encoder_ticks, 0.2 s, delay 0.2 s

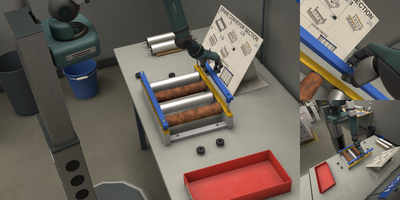R joints 11 69 100 -27 0, 608 -95 164, 3 0 -100, 98 -20 3, 16, tips 15 33 123, 24 64 125, 5 64 124. Torso joints 936. Base. Camera -205 -1425 1220, 28 75 -60, 89 -44 -12
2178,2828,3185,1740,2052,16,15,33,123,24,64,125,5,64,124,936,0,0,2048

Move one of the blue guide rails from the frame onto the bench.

2178,2800,3205,1749,2052,1,20,66,107,20,45,118,5,47,116,936,0,0,2048
